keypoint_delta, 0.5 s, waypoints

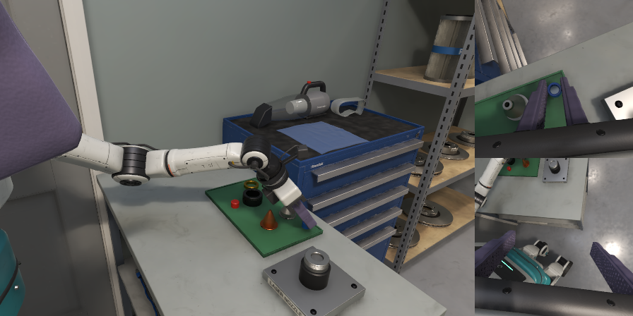R -81 -1 115, 12 90 41, 50 30 -81, 128. L 199 492 675, 57 80 18, 30 0 -95, 23. Base. Camera 533, 2 43 90, 100 -4 0

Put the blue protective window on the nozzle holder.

R500500500 L448421388496501475517501462 B500500500
